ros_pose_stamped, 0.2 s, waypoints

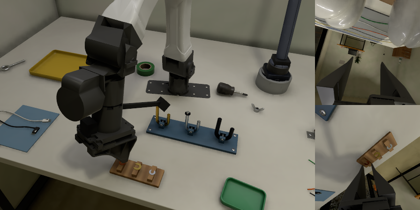R 366 -413 41, 27 -7 -96, 66 74 13, 21. L 353 304 119, 87 -14 -47, 13 99 -6, 75. Camera 710 -309 503, -75 -6 -66, -10 99 2
right_pose: {position: {x: 0.3661, y: -0.4129, z: 0.0408}, orientation: {x: 0.363, y: 0.921, z: 0.016, w: 0.143}}
right_gripper: {position: 0.0214}
left_pose: {position: {x: 0.3528, y: 0.3035, z: 0.1186}, orientation: {x: 0.041, y: 0.857, z: -0.060, w: 0.511}}
left_gripper: {position: 0.0750}

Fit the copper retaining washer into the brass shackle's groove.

right_pose: {position: {x: 0.3672, y: -0.4144, z: 0.0408}, orientation: {x: 0.253, y: 0.955, z: 0.003, w: 0.156}}
left_pose: {position: {x: 0.3528, y: 0.3034, z: 0.1187}, orientation: {x: 0.041, y: 0.857, z: -0.060, w: 0.511}}
